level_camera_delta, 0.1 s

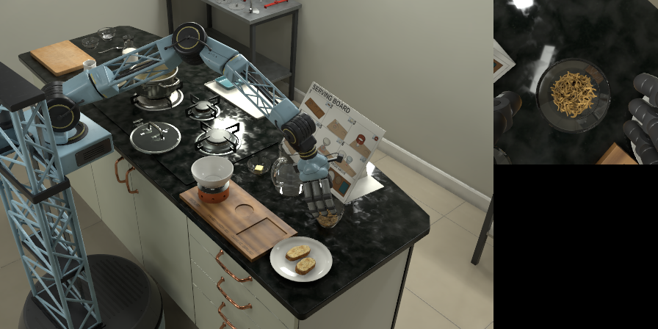R 267 1254 1503, 38 92 -8, -21 0 -98, 122, tips 0 -74 176, 30 71 178, 0 72 178, -30 71 178. Base. Camera 1367, 0 60 80, 100 0 0

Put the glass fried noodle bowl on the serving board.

R504520500500500500501t500500500i500500500m500500500r500500500 B500500500
